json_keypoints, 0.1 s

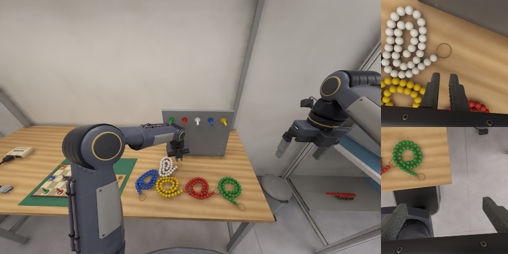R 364 -331 352, 0 0 -100, 0 -100 0, 110. L 528 97 102, 15 0 -99, 29 -96 4, 14. Base. Camera 60 5 671, 81 5 -59, 6 -100 0
{"right": {"points": [364.0, -331.6, 472.4, 363.8, -266.4, 352.5, 363.9, -396.4, 352.2]}, "left": {"points": [510.1, 97.0, 220.1, 533.1, 81.2, 102.2, 523.3, 113.3, 100.8]}, "base": [0.0, 0.0, 0.000]}

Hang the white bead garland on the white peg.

{"right": {"points": [364.1, -331.2, 472.4, 363.9, -266.2, 352.4, 363.9, -396.2, 352.4]}, "left": {"points": [535.2, 92.2, 184.8, 561.5, 77.3, 67.4, 550.9, 109.1, 65.8]}, "base": [0.1, 0.1, 0.000]}
